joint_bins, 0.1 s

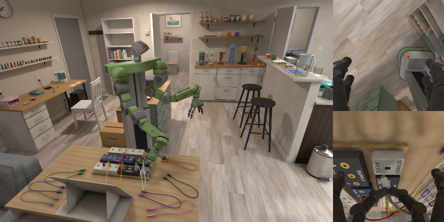R joints 0 28 42 17 30 -137 94, 548 -290 879, -35 -36 -87, 71 -70 1, 126, tips 18 -84 142, 18 82 143, -18 8 146, -18 -8 144. L joints 34 -40 96 62 74 -164 131, 363 385 990, 0 0 -100, 0 -100 0, 126, tips 18 74 147, 18 -74 147, -18 -74 147, -18 74 147. Torso joints 736. Base. Camera 1457 -771 1775, -73 54 -43, 61 79 -4

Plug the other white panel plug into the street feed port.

128 120 131 140 130 126 131 255 128 128 128 128 128 128 128 128 128 128 128 128 128 128 128 128 129 127 129 255 128 128 128 128 128 128 128 128 128 128 128 128 128 128 128 128
